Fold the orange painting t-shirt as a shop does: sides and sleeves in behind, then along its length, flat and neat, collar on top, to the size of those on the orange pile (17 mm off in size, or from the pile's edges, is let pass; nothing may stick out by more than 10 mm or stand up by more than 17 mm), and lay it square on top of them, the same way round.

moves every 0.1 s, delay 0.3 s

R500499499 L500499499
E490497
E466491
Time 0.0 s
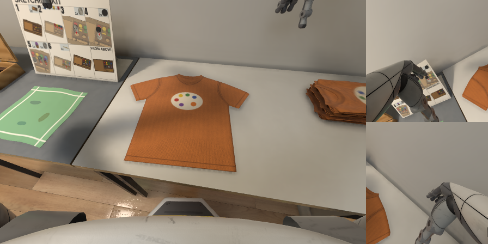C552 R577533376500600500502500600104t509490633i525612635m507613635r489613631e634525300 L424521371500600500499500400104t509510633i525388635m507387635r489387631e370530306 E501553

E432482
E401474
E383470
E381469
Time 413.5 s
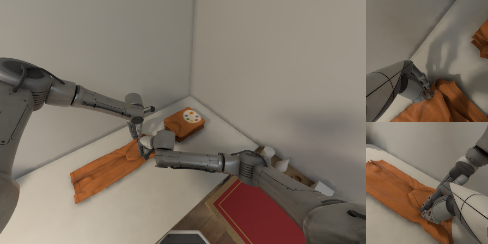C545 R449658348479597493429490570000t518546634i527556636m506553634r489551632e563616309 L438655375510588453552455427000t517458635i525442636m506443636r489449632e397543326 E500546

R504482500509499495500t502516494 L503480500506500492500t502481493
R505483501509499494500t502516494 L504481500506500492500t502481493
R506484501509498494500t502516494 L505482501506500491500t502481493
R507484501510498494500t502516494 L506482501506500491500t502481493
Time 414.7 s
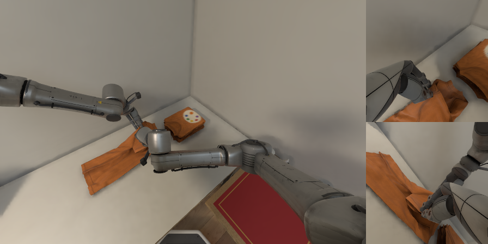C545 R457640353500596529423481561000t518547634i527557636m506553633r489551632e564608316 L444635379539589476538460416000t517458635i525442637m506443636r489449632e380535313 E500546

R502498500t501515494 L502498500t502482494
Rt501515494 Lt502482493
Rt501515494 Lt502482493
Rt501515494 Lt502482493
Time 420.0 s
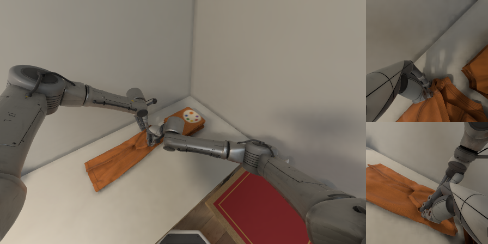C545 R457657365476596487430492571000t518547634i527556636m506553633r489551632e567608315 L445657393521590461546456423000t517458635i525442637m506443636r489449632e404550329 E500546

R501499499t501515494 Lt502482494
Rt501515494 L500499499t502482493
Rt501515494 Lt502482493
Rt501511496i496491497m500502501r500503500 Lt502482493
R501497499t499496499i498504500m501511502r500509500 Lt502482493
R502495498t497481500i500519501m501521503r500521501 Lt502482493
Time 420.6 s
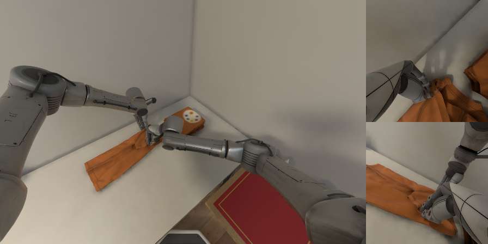C545 R456657366476596488430491571000t518547634i527556636m506553633r489551632e566608315 L444657394521590461546456423000t517458635i525442637m506443636r489449632e405550329 E500546

R502494497t496478500i500519500m501522501r500522500e502494504 Lt502482493
R503494497t497481500i499518499m500514500r500515499e503494504 Lt502482494
R503493497t499492500i499508498r500508499e502497502 Lt502482494
R503495496 Lt502482494
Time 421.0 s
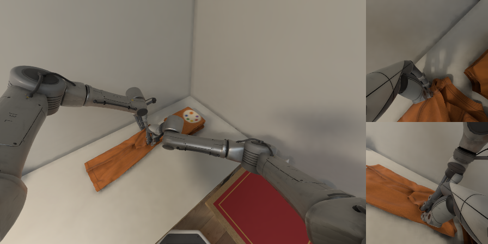C545 R456656365476596488430491571023t515532634i526570638m507572636r489570632e567607316 L444657394521590461546456423000t517458635i525442637m506443636r489449632e405550329 E500546

R503496496i500500499 Lt502482493
R503498497 Lt502482493
R503499497 Lt502482493
R502501497 Lt502482493
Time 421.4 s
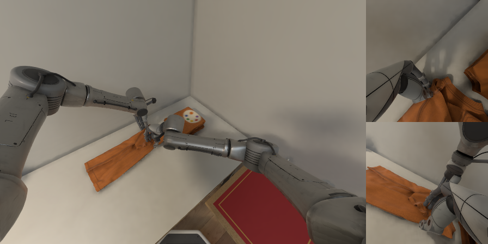C545 R457654364476596488430491571038t514524634i525578636m507577636r489578631e568607316 L444658394521590461546456423000t517457635i525442637m506443636r489449632e405551329 E500546

R502503498 Lt502482493
R502505498 Lt502482493
R502506498 Lt502482493
R501506498 Lt502482493
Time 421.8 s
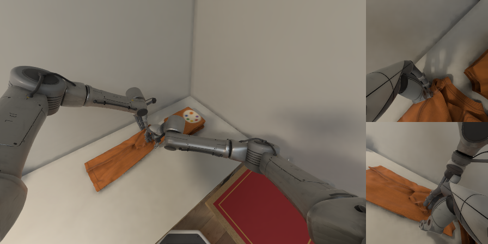C545 R458655364476596488430491571038t514524634i525578635m507577636r489578631e569608315 L444658394521590461546456423000t517458635i525442637m506443636r489449632e405551329 E500546

R501506498 Lt502482494
R501505499 Lt502482494
R501503499 Lt502482493
Lt502482493
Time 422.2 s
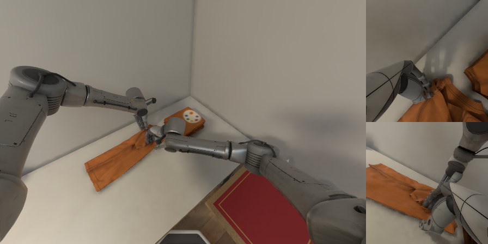C545 R458658363476596487430491571038t514524634i525578635m507577636r489578631e569609314 L444658394521590461546456423000t517458635i525442637m506443636r489449632e405551329 E500546

Lt502482493
Lt502482493
Lt502482493
Lt502482493
R501500499501500500500 Lt502482494
Lt502482494
R501501498503500502500 Lt502482493
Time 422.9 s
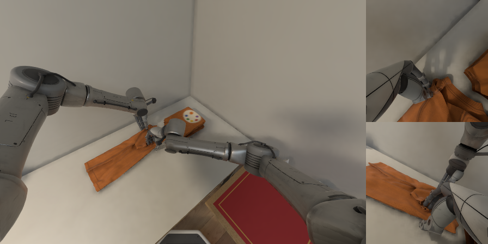C545 R458659363476596488430491571038t514524634i525578635m507577635r489578631e569610314 L444658394521590461546456423000t517458635i525442637m506443636r489449632e405551329 E500546

R500502498505500504500 Lt502482493
R501501499505500504500 Lt502482493
R501501498 Lt502482493
R501500499501500501500 Lt502482493
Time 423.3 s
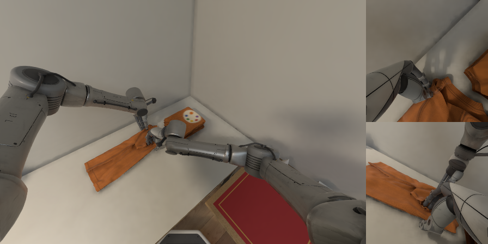C545 R458660363474596491430488570038t514524634i525578635m507577635r489578631e570611313 L444658394521590461546456423000t517458635i525442637m506443636r489449632e405550329 E500546

R500500499m500501500 Lt502482493
Lt502482494
Lt502482494
Lt502482493
R501501499 Lt502482493
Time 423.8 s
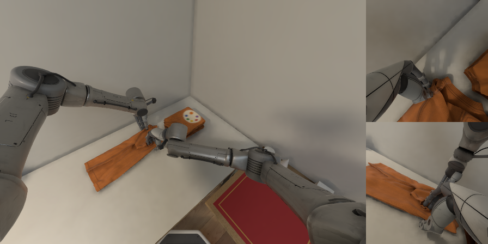C545 R458660363471596494430483570038t514524634i525578635m507578635r489578631e570614310 L444658394521590461546456423000t517458635i525442637m506443636r489449632e405551330 E500546

Lt502482493
Lt502482493
R500502499 Lt502482493
Lt502482493
Lt502482494
Lt502482494
R501502499 Lt502482493
Lt502482493
Lt502482493
Rt500499500 Lt502482493
Lt502482493
Lt502482493
Lt502482494
Lt502482494
R500501500t500503500i500496500m500496500r500496500 Lt502482493
R499501501t501504500i500495500m500495500r500495500 Lt502482493
R499501501i500495500m500495500r500495500 Lt502482493
R499501501t501504500i500495500m500495500r500495500 Lt502482493
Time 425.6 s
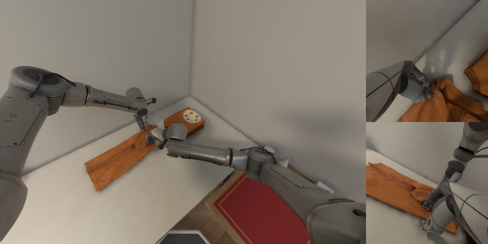C545 R458660363471596494430483570038t514524634i525578635m507578635r489578631e570614310 L444658394521590461546456423000t517458635i525442637m506443636r489449632e405551330 E500546

R499501501i500495500m500495500r500495500 Lt502482493
R500501501t500503500i500495500m500495500r500495500 Lt502482493
R500501501t500503500i500495500m500495500r500495500 Lt502482494
R500501501t501503500i500495500m500495500r500495500 Lt502482494
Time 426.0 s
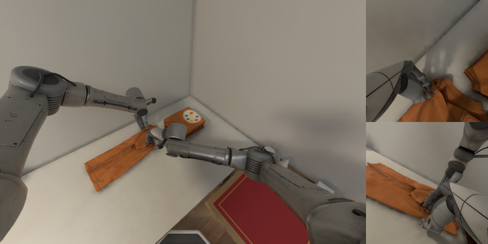C545 R457660364471596494430483570025t515529634i525570635m507571635r489570631e569613310 L444658394521590461546456423000t517458635i525442637m506443636r489449632e405551330 E500546

R500502502t501504500i500495500m500495500r500495500 Lt502482493
R500502502i500495500m500495500r500495500 Lt502482493
R500502501t501504500i500494500m500495500r500495500 Lt502482493
R500502501t501504500i500494499m500495500r500495500 Lt502482493
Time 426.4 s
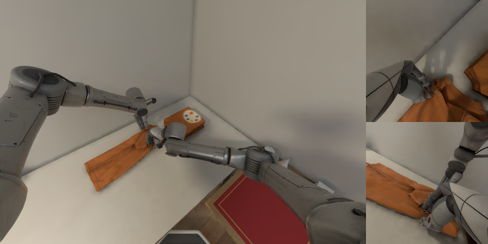C545 R457660365471595494430483570018t515532634i525564636m507566635r489565631e569613311 L444657394521590461546456423000t517458635i525442637m506443636r489449632e405551330 E500546

R500502501500500500500t501504500i500494499m500495500r500495500 Lt502482493
Rt501504500i500494500m499495500r500495500 Lt502482493
Rt501504500m499495500r500494500 Lt502482494
Rt501505500i499494499m500495500r500494500 Lt502482494
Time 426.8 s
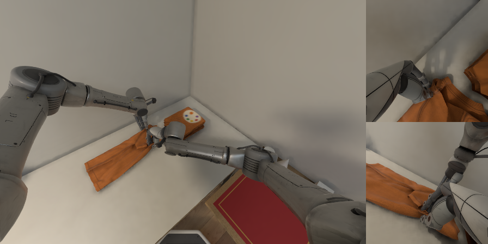C545 R456660366471595495430482569007t516536634i525557635m507560635r489559632e568613311 L444658394521590461546456423000t517458635i525442637m506443636r489449632e405551330 E500546

Rt501506500m500500499 Lt502482493
R502503499t501504499i499497499m500499499 L501499499t502482493
Rt501511497i499494498m499496499 Lt502482493
Rt502517495i498491497m500494499r500496498 Lt502482493
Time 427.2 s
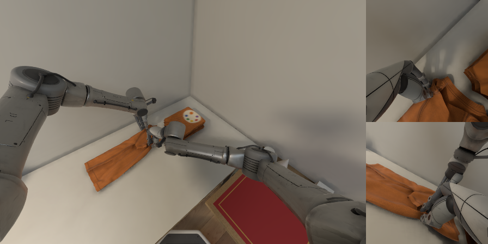C545 R456660366470595495430482569003t516536635i525554636m507558636r489554632e567613311 L444658394521590461546456423000t517458635i525442637m506443636r489449632e405551330 E500546

R502502499t502520493i497490496m500493498 Lt502482493
Rt502520493i497490496 Lt502482493
Rt502520493 Lt502482494
Rt502519493 Lt502482494
Rt502519493 Lt502482493
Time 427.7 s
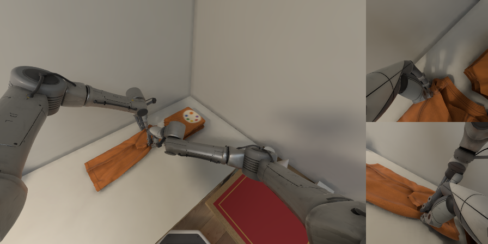C545 R456660366471595495430482569002t516538635i526554636m507557636r489551631e568613312 L444658394521590461546456423000t517458635i525442637m506443636r489449632e405551330 E500546

Rt502519494 Lt502482493
Rt502519494 Lt502482493
R502502498500500499500t502519494 L501498499t502482493
R502500498501500499500t502519493m499493497 L501497498t502482493
R502498498502500499500t502519493i496489495 L501494498500500499500t502482493
R502495497503500498500t502519493 L500492497501500498500t502482494
R501490496505499497500t502519493 L501489496502500497500t502482494
R501487495507499497500t502519493 L501486495503500497500t502482493e492491497
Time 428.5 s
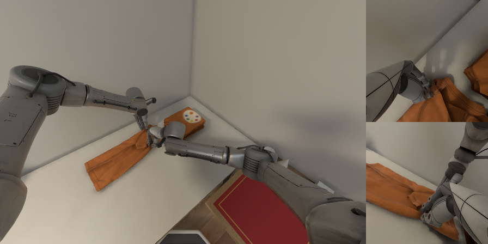C545 R456659366472596496430482569000t516538635i526554636m507557636r489550631e568613311 L444657394521590461546456423000t517458635i525442637m506443636r489449632e404550329 E500546

R502484494508499496500t502519494 L501483494503500496500t502482493e490488496
R504482493509499495500t502519494 L503482493503500495500t502482493
R504482492510498495500t502519494 L504481493504500495500t502482493
R505483492510498495500t502519493 L504481492504500495500t502482493
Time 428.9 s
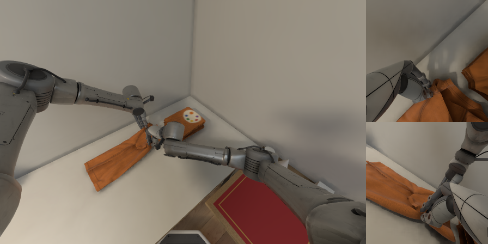C545 R457655364476597505428479566000t517539635i526554636m507556636r489550630e569613311 L444651392526590465544457421000t517458635i525442637m506443636r489449632e399545327 E500546

R506483492510499495500t502519493 L505481492503500495500t502482493
R507483491510499495500t502519493 L506482491503500495500t502482494
R508484491510498495500t502519494 L507483490503500495500t502482494
R508485491510498495500t502519494 L508484490504500495500t502482494
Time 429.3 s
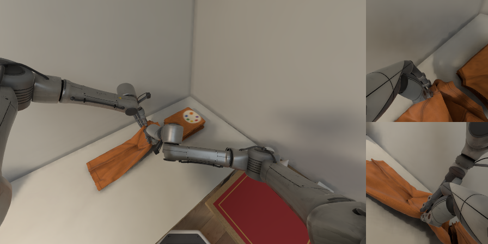C545 R459647362484597520425475561000t517539635i526554636m507557636r489550630e571613311 L446644390532590470541458419000t517458635i525442637m506443636r489449632e392541323 E500546

R508487491510499495500t502519494 L508486491503500495500t502482493
R508489492508499496500t502518493 L508488491502500495500t502482493i498513495e494496495
R507491493506499496500t502518493 L507490493502500496500t502482493e497496497
R507493494505499497500t502518494e504496504 L506492494502500497500t502482493
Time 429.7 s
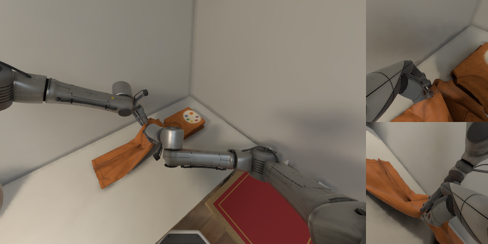C545 R462641359490593534422471556000t517539635i526554636m507557636r489550630e573613311 L450637386539589475538460417000t517457635i525442637m506443636r489449632e386538319 E500546

R505495496504499498500t502519494e504495502 L504494496t502482493
R503496497503500499500t502519494 L503496496501500499500t502482493
R502498498501500499500t502519494 Lt502482494
Rt502518494 Lt502482494
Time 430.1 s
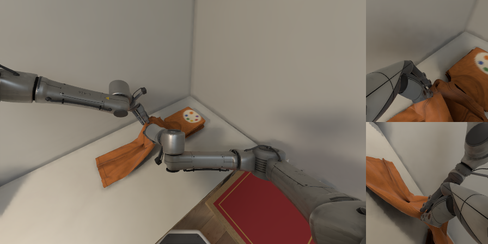C545 R465637357493591542420470552000t517539635i526554636m507557636r489550630e575611312 L452633384543588477537461416000t517457635i527442636m506443636r489449632e384536317 E500546

Rt502518494 Lt502482494
Rt502518494 Lt502482493
Rt502518494 Lt502482493
Rt502518494 Lt502482493
Rt502518494 Lt502482493
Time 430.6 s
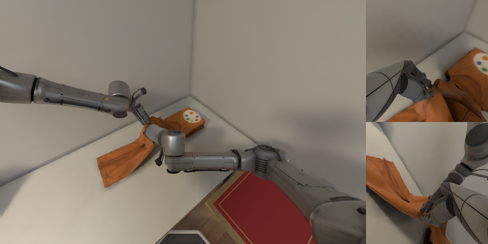C545 R465637357494590543420471552000t517539635i526554636m507557636r489550630e575611312 L452633384543587478536461415000t517457635i527442636m506443636r489449632e384536317 E500546

Rt502518494 Lt502482493
Rt502518494 Lt502482493
Rt502518494 Lt502482493
Rt502518494 Lt502482493
R502499499t502518494 L503498500t502482493
R503498500501500501500t502518494 L505496501501501499500t502482493
R505496502t502518494 L506494502t502482493
R507494504501500499500t502518494 L507493503501500499500t502482494
R509492506t502518494 L511491506502500499500t502482494
R511492507502500498500t502518494 L513490508502500498500t502482493
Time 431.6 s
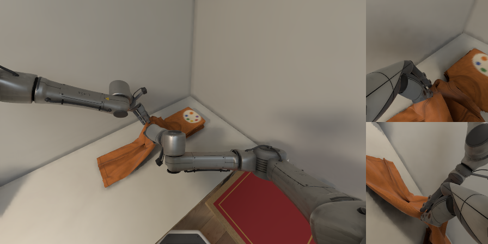C545 R466637358494590543420470552000t517539635i526554636m507557636r489550630e576611311 L453632384544587478535461415000t517457635i527442636m506443636r489449632e384536317 E500546

R513490509502500498500t502518494 L515488509502500498500t502482493
R515489510502500498500t502518494 L517486511502500497500t502482493
R517489512503500497500t502518494 L519485512503500497500t502482493
R518489512503500497500t502518494 L520486513503500497500t502482493
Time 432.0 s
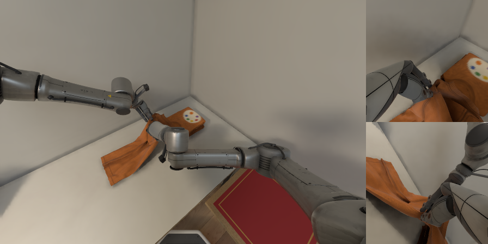C545 R470634361496589545419471551000t517539635i526554636m507557636r489550630e580608313 L458629388546587480534462414000t517457635i527442636m506443636r489449632e386535319 E500546

R519489513502500497500t502518494 L520487513502500497500t502482493
R519490513502500497500t502518494e513484507 L521488513502500497500t502482493
R519491513502501497500t502518494 L520488513503500497500t502482493
R519491513502500497500t502518493 L519490513503500497500t502482493e516499509
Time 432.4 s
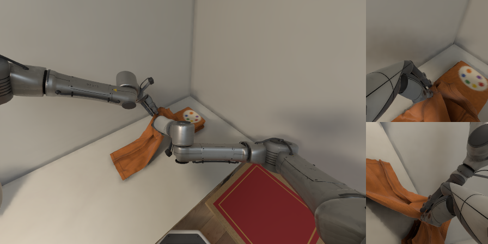C545 R477629366499588548418472550000t517539635i526554636m507557636r489550630e585603315 L466623394550585483533464413000t517457635i527442636m506443636r489449632e391535322 E500546

R518492513502500497500t502518493 L518491513503499497500t502482494e517502510
R519493513502500497500t502518494 L519492512503499497500t502482494
R519493513502500497500t502519494 L519492513502500498500t502482493
R519493513502500498500t502519494 L519492513502500498500t502482493
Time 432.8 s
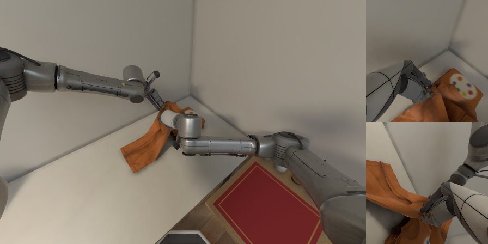C545 R485626373504586551417475549000t517539635i526554636m507557636r489550630e591597317 L475618400553583486531465411000t517457635i527442636m506443636r489449632e397535325 E500546

R520493514503500498500t502519494 L519492513503500497500t502482493
R520493514503500497500t502518493 L519493513503500497500t502482493
R520494514502500497500t502518493 L520493513502500497500t502482493
R520495514502500498500t502518494 L519494513502500497500t502482493
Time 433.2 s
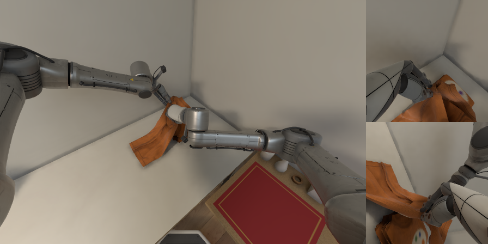C545 R494623379507584553416476548000t517539635i526554636m507557636r489550630e597592317 L483615407556582488530467411000t517457635i527442636m506443636r489449632e403536328 E500546

R520495514502501498500t502519494e511487500 L519494513503499498500t502482493e522504507
R519495513502501497500t502519494e510487501 L520494513503499498500t502482493
R518495513t502519494 L519495513502500498500t502482493
R518496512501500498500t502518493 L517496512502500498500t502482494
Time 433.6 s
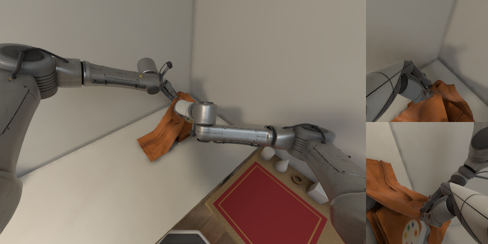C545 R501621385510582556415478548000t517539635i526554636m507556636r489550630e601589317 L490613413560580490528468410000t517457635i527442636m506443636r489449632e408538331 E500546

R516497511502500498500t502518493 L515496510502500498500t502482494
R513498509t502518493 L513497508502500498500t502482493
R510498507501500499500t502519494 L509498506t502482493
R507498505t502519494 L507498504501499499500t502482493
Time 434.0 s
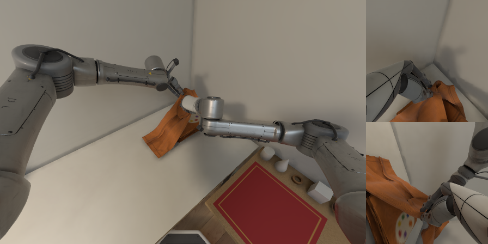C545 R510619392513580558414480548000t517539635i526554636m507556636r489550630e606584316 L499611419562578493527470409000t517457635i527442636m506443636r489449632e418540334 E500546

R505499503501500499500t502519494 L504498503t502482493
R503499501t502519494 L503499501t502482493
Rt502518493 L501499500501500500500t502482493
Rt502518493 Lt502482493
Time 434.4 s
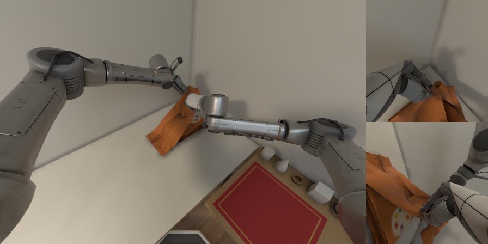C545 R514619396514579559414480547000t517539635i526554636m507556636r489550630e608582316 L503611423564577494527470408000t517457635i527442636m506443636r489449632e422542335 E500546

R500499499t502518494 Lt502482493
Rt502519494 Lt502482493
Rt502519494 Lt502482493
Rt502519494 Lt502482494
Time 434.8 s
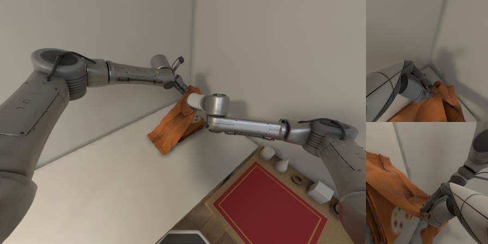C545 R515619396515579560414480547000t517539635i526554636m507556636r489550630e609582315 L504611423563577494527471408000t517457635i527442636m506443636r489449632e422542335 E500546

R499499499t502518493 L499499498t502482494
Rt502518493 L498499497t502482493
Rt502518494 Lt502482493
Rt502519494 Lt502482493
Rt502519494 Lt502482493
Rt502519494 Lt502482493
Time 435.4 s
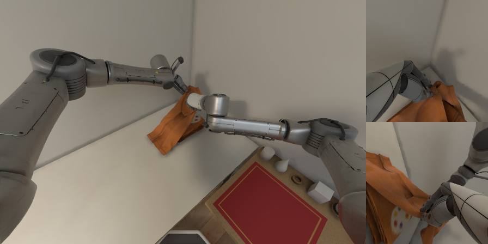C545 R515619396515579560414480547000t517539635i526554636m507556636r489550630e608582316 L503611423563577495527471408000t517457635i527442636m506443636r489449632e422542335 E500546

Rt502518493 Lt502482493
Rt502518493 L501499499500500499500t502482493
R500498500500499499500t502518494 L502499500t502482493
R501498502501499498500t502519494 L502499502501500499500t502482493
R503497504502500497500t502519494 L502498503502500498500t502482493
R504497506502500497500t502519494 L504497505502500496500t502482493
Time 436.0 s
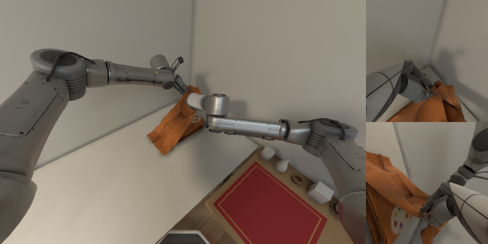C545 R515619396515579560414481547000t517539635i526554636m507556636r489550630e608582316 L504611423564577494527471408000t517457635i527442636m506443636r489449632e422542335 E500546

R505496508503500496500t502518493 L505497506503500496500t502482494
R506496509504500494500t502518493 L506497508504500495500t502482494
R508496510505500494500t502518493 L507496509505500494500t502482493
R508495510505500494500t502519494 L507496509505500494500t502482493
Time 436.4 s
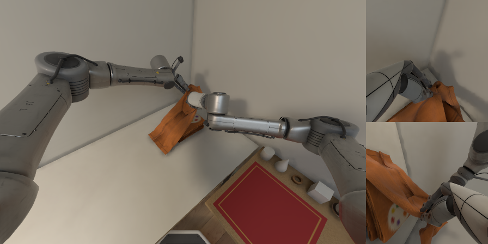C545 R517618400518576562413484546000t517539635i526554636m507556636r489550630e608580317 L506610426567574497526472407000t517457635i527442636m506443636r489449632e424544335 E500546

R508495509505500493500t502519494 L508496508504499494500t502482493e512509503
R509495509506500493500t502519494 L509495508505499494500t502482493
R510494508506500494500t502519493 L509494507505500494500t502482493
R510495508505500494500t502518493 L509495507505500494500t502482493
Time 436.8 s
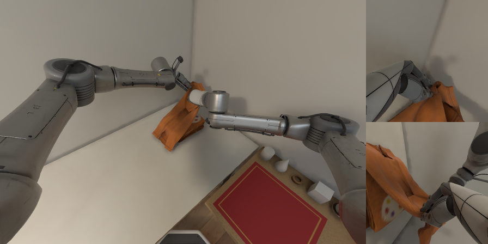C545 R521616404526569567411489545000t517539635i526554636m507556636r489550630e608578318 L510609431573568501523476406000t517457635i527442636m506443636r489449632e426548336 E500546

R510495507505500493500t502518493 L510495506505500494500t502482493
R510496507506499493500t502518494 L510496505504499494500t502482493
R510495507506499493500t502519494 L509494506505499494500t502482493
R510495507506499493500t502519494 L510495506505500494500t502482494
